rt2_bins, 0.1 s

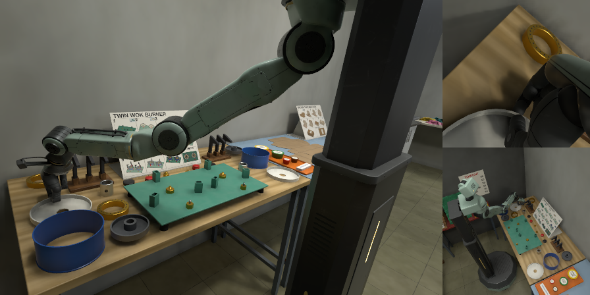R 637 479 7, -13 0 -99, 99 1 -13, 0, tips 22 46 127, 25 63 130, 8 52 81, -13 49 73. Base. Camera -289 588 503, 70 -65 -30, -65 -75 10

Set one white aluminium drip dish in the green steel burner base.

0 128 125 143 128 127 126 255 128 128 128 128 128 127 128 128 126 128 128 127 128 128 128
